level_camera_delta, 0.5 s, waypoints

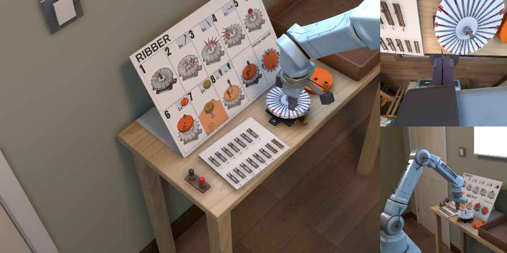R 170 1036 922, 0 100 0, 51 0 86, 0. Camera 1887, -6 77 64, 100 8 0

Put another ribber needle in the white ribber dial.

R534522544500481499499
